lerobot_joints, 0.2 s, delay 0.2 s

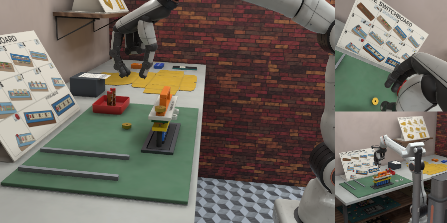R joints -2 2 74 -34 82 -6, 631 2 192, -1 0 -100, 96 -26 -1, 33, tips 21 39 176, 33 94 178, 9 94 178, -14 57 93, -30 56 84. Torso joints 196. Base. Camera 439 895 368, 10 -95 -30, -99 -12 4
{"j1.pos": -1.9, "j2.pos": 1.7, "j3.pos": 74.4, "j4.pos": -34.1, "j5.pos": 81.8, "j6.pos": -5.5, "grip.pos": 25, "thumb_x.pos": 20.8, "thumb_y.pos": 39.4, "thumb_z.pos": 176.4, "index_x.pos": 33.5, "index_y.pos": 93.9, "index_z.pos": 178.1, "middle_x.pos": 9.1, "middle_y.pos": 94.4, "middle_z.pos": 178.4, "ring_x.pos": -14.0, "ring_y.pos": 57.0, "ring_z.pos": 93.5, "little_x.pos": -30.0, "little_y.pos": 55.6, "little_z.pos": 84.3, "t1.pos": 195.7, "forward.pos": 0.0, "left.pos": 0.0, "turn_left.pos": 0.0}

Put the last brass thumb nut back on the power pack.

{"j1.pos": 4.3, "j2.pos": 2.0, "j3.pos": 84.7, "j4.pos": -18.4, "j5.pos": 66.0, "j6.pos": -16.5, "grip.pos": 24, "thumb_x.pos": 20.9, "thumb_y.pos": 39.5, "thumb_z.pos": 176.4, "index_x.pos": 33.5, "index_y.pos": 93.9, "index_z.pos": 178.1, "middle_x.pos": 9.3, "middle_y.pos": 94.4, "middle_z.pos": 178.6, "ring_x.pos": -14.4, "ring_y.pos": 56.7, "ring_z.pos": 92.7, "little_x.pos": -30.4, "little_y.pos": 55.6, "little_z.pos": 83.9, "t1.pos": 195.7, "forward.pos": 0.0, "left.pos": -0.1, "turn_left.pos": 0.0}
